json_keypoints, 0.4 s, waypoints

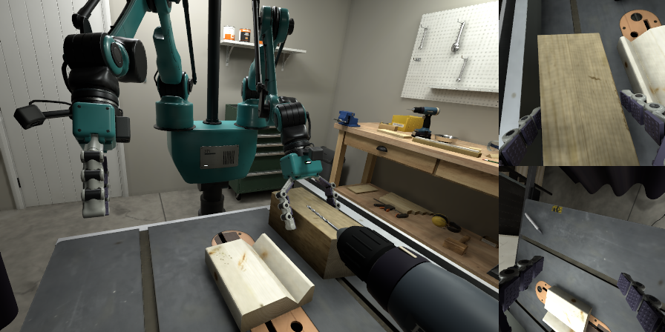R 733 -393 148, 48 -4 -87, -87 -7 -48, 116. L 739 17 59, 54 3 -84, 5 -100 0, 116. Camera 1114 -334 358, -85 41 -34, 41 91 7
{"right": {"points": [675.3, -389.2, 253.0, 792.8, -388.9, 180.6, 673.9, -397.9, 115.4]}, "left": {"points": [673.8, 13.3, 159.5, 742.8, -50.7, 58.6, 735.6, 85.1, 59.2]}}

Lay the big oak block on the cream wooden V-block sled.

{"right": {"points": [675.5, -389.2, 252.8, 792.9, -388.9, 180.5, 674.0, -398.0, 115.2]}, "left": {"points": [675.1, 13.4, 157.0, 742.5, -30.7, 56.0, 737.4, 65.1, 56.3]}}
